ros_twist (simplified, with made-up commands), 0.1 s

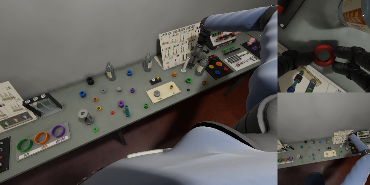R 761 -779 49, 1 0 -100, -68 73 -1, 32, tips 0 -29 159, 15 26 160, -15 25 160. Base. Head -21 57. Camera 122 -36 890, 51 -19 -84, -36 -93 0

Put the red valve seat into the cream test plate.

twist: {linear: {x: 0.000, y: 0.002, z: 0.004}, angular: {x: 0.00, y: 0.00, z: 0.00}}
gripper: {position: 0.018}
thumb: {thumb_x: 0.000, thumb_y: 0.000, thumb_z: 0.000}
index: {index_x: 0.000, index_y: 0.000, index_z: 0.000}
middle: {middle_x: 0.000, middle_y: 0.000, middle_z: 0.000}
cmd_vel: {linear: {x: 0.000, y: 0.000}, angular: {z: 0.00}}
head: {pan: 0.00, tilt: 0.00}
